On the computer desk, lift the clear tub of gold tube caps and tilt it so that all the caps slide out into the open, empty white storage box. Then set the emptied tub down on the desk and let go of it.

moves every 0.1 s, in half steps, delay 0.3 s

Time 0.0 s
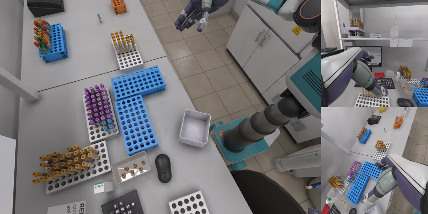C564 R524585364449552432447543573093t515490622i521603619m504605623r487605619l472601598e584591444 L561575225428563530564541565093t515510622i521397619m504395623r487394619l472399598e639632213

hold
R498502493503496500500
R492508482507488501500
R482520463514474502500
R471532441520458504500
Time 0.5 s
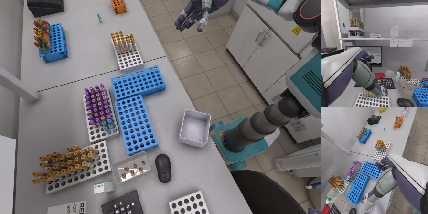C564 R524585364449552432446543573093t515490622i521603619m504605623r487605619l472601598e584591444 L561575225428563530564541565093t515510622i521397619m504395623r487394619l472399598e639632213

R465536427526450507500
R466538423531446510500
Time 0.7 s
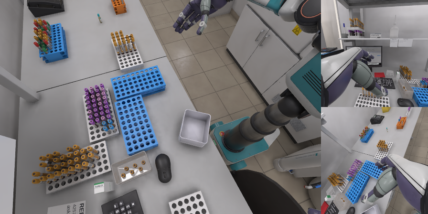C564 R522586361453554430442540571093t515490622i521603619m504605623r487605619l472601598e583592443 L561575225428563530564541565093t515510622i521397619m504395623r487394619l472399598e639632213

R468540420531446513500
R470540421529446515500
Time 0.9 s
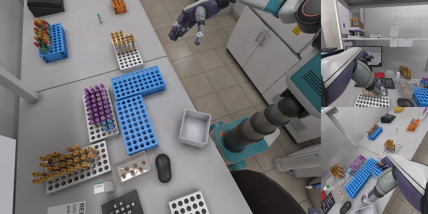C564 R519591354465560428429533562093t515490622i521603619m504605623r487605619l472601598e578596439 L561575225429563530564541565093t515510622i521397619m504395623r487394619l472399598e639632213

R470538424530446518500
R472536426528448519500
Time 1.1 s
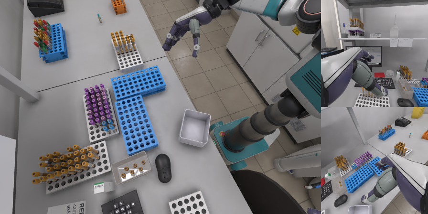C564 R516595345478568430416523549093t515490622i521603619m504605623r487605619l472601598e572601433 L560575225429563530564541565093t515510622i521397619m504395623r487394619l472399598e639632213

R475536425529448522500
R476536427529448525500
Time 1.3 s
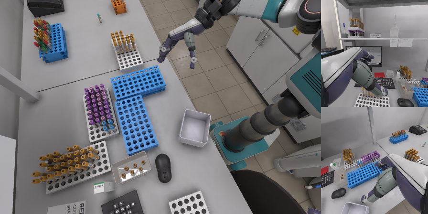C564 R513600336488575435406513532093t515490622i521603619m504605623r487605619l472602598e567604427 L561575225429563530564541565093t515510622i521397619m504395623r487394619l472399598e639632213

R478534428529450525500
R478532431529452525500
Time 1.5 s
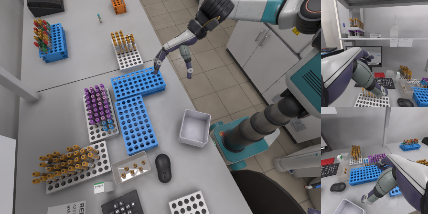C564 R510605328495581442401503513093t515490622i521603619m504605623r487605619l472602598e563607421 L561575225428563530564541565093t515510622i521397619m504395623r487394619l472399598e639632213

R479532432529452528500
R484532433528452529500
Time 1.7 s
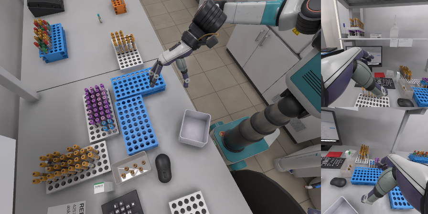C564 R507609320498587451400494493093t515490622i521603619m504605623r487605619l472602598e560608416 L561575225428563530564541565093t515510622i521397619m504395623r487394619l472399598e639632213

R484530436526452531500 L502498501
R485528437528452532500
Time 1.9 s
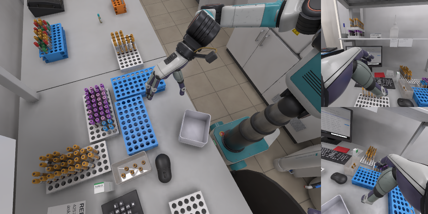C564 R504613313498592461405486473093t515490622i521603619m504605623r487605619l472602598e556609410 L561575225428563530564541565093t515510622i521397619m504395623r487394619l472399598e639632213

R488528440528452532500
R489528443527454533500
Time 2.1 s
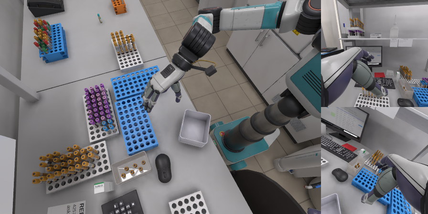C564 R503617306494595471413480454093t515490622i521603619m504605623r487605619l472602598e554609404 L561575225428563530564541565093t515510622i521397619m504395623r487394619l472399598e639632213

R490526447527454533500
R492526448528456535500e486486464
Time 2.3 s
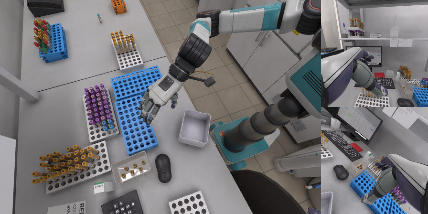C564 R501620299486597480426477436093t515490622i521603619m504605623r487605619l472602598e551609398 L561575225429563530564541565093t515510622i521397619m504395623r487394619l472399598e639632213

R493524449527456536500
R495522451526456538500
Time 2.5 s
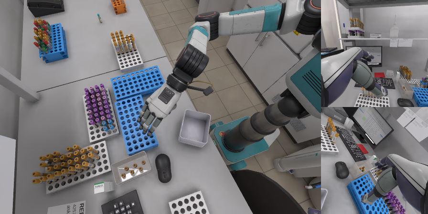C564 R499623293477596487442476422093t515490622i521603619m504605623r487605619l472602598e550608393 L561575225429563530564541565093t515510622i521397619m504395623r487394619l472399598e639632213

R495522454526456538500
R495522456526456538500
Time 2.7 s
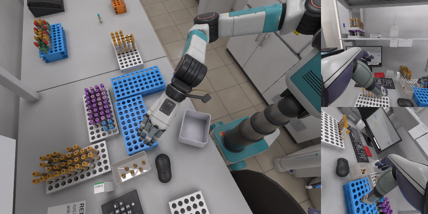C564 R497626287466594493460479411093t515490622i521603619m504605623r487605619l472602598e548607389 L561575225428563530564541565093t515510622i521397619m504395623r487394619l472399598e639632213

R498520459526456538500
R500520463524458539500
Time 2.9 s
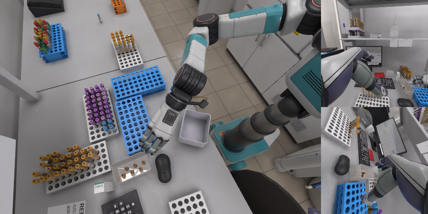C564 R496628282453588495479484404093t515490622i521603619m504605623r487605619l472602598e547605385 L561575225428563530564541565093t515510622i521397619m504395623r487394619l472399598e639632213

R499516467523462538500
R501514472519466533500
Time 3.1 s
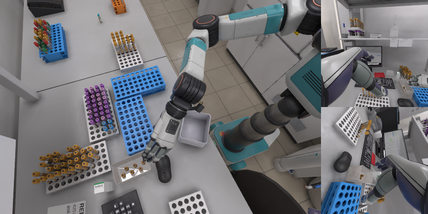C564 R495631277442581495498492400093t515490622i521603619m504605623r487605619l472602598e546604381 L561575225428563530564541565093t515510622i521397619m504395623r487394619l472399598e639632213

R501510480515474526500
R499506489510482516500
